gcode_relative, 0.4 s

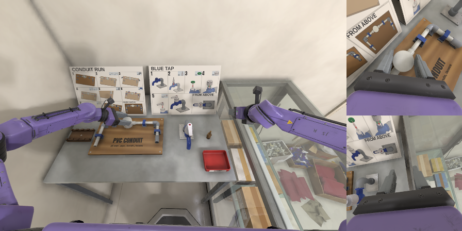R 559 -289 189, 68 2 -73, 3 -100 0, 46. L 608 286 51, 38 -60 -70, -85 -53 0, 56. Base. Camera 125 1 678, 64 2 -77, 2 -100 0

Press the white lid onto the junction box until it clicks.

T2 G91 G1 X0.0 Y0.1 Z1.0 A0.0 B0.0 C0.0 S46.0
